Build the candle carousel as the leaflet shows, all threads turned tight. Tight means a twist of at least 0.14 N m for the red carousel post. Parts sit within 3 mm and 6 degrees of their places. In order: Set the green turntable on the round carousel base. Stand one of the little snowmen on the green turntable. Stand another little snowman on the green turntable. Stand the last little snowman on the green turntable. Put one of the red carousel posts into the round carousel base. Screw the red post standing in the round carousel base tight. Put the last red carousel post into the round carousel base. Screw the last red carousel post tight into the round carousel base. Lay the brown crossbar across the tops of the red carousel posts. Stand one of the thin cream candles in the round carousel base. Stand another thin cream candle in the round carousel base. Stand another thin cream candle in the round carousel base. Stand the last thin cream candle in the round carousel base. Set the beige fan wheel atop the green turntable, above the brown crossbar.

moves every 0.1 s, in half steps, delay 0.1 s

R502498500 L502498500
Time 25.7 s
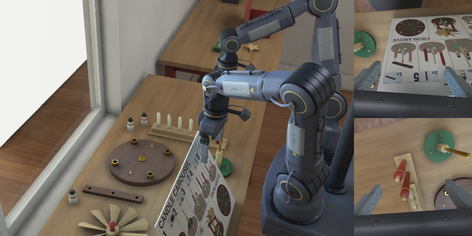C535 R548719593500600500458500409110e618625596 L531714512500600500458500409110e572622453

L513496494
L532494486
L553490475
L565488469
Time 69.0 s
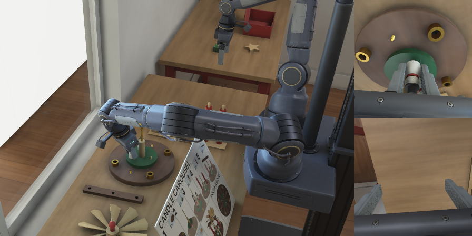C535 R555718673500600500471500404110e618623644 L467764563526594521435501576026e506680502

L502510500
L502508498
L502506500
L502506498
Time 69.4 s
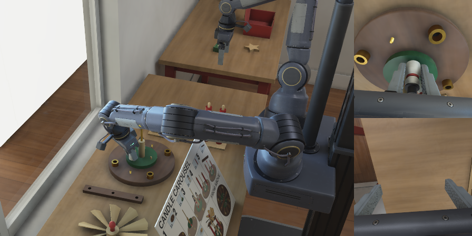C535 R555718673500600500471500404110e618623644 L467766563526594521435501576026e506681502

hold
L502502498
L502500500
hold
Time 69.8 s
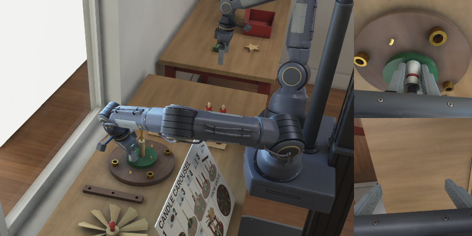C535 R555718673500600500471500404110e618623644 L467767563526594521435500576026e506681502

hold
hold
hold
L502500500500500500519
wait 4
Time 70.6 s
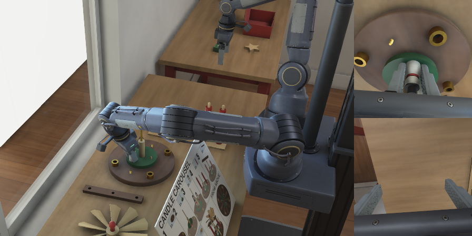C535 R555718673500600500471500404110e618623644 L467767563526594521435501576026e506682502

hold
hold
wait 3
R482508490502504504460 L500472498
R458520477502508506460 L498444496500496502500
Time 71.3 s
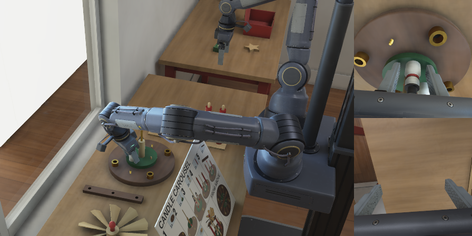C535 R555718673500600500471500404110e618623644 L467767563526594521435501576045e506682502

R435532465502512508460 L496424488498490504500
R423538459504514508500 L494420480496482504500
R415542455504516510460 L497412466494472506500
R413544453504516510460 L507408452492464506500
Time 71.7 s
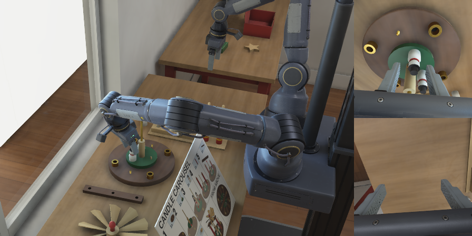C535 R542724667496600502464500407089e609624646 L466754561522595521430500572045e509672500

R413544453504516510470 L521412436490462508500
R415542455506516510500 L535420431490462506500
R415542457506516512500 L547430423490462506500
R413544455506516512500 L555434419490462506500
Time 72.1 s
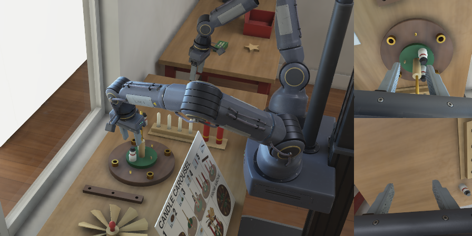C535 R524734657490599506453501412059e592628647 L469736549512597519414500551045e521655491

R413544455506516510500 L559438417490464504500
R413544455506516510500 L559438417490464502500
R415542459506516510500 L557438417488462502500
R413542457506516510500 L559436417488462502500
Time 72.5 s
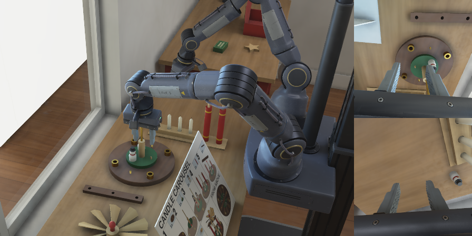C535 R506743648484598512443501418044e574634641 L480723532503599515403499526045e541639484

R415542457506516508500 L559436417488464500500
R415542457506516508500 L559436415488464498500
R417542459506516510500 L557438419488464498500
R425538463508514508500 L555442425490466498500
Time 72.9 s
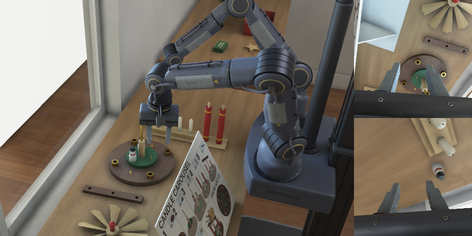C535 R487752639481596518434501425044e557643631 L492710514500600506400500499045e563627485

R442528471506510506500 L545454441492474498500
R458520479504508506500 L535466457494480498500
R480508492 L518482478
L508492494498496500500
